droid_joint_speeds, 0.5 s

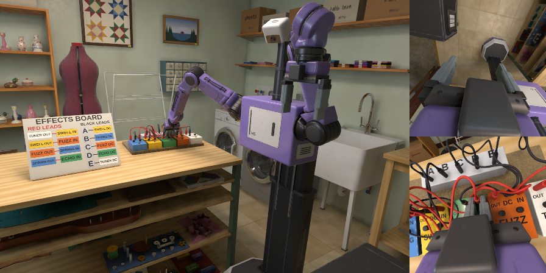R joints 135 32 -59 99 30 4 9, 228 -791 945, -6 -68 -73, -100 9 -1, 13. L joints 170 -20 -47 93 59 -115 -7, 380 397 1303, 0 0 -100, 0 -100 0, 94. Torso joints 775. Base. Camera 948 854 1413, -51 -82 -26, -86 52 3

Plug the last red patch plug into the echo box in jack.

[-0.16, -0.18, -0.07, 0.01, 0.21, -0.20, 0.21, 0.93, 0.01, 0.01, -0.02, 0.01, -0.01, 0.01, -0.03, 0.00, 0.000, 0.000, 0.000, 0.000]
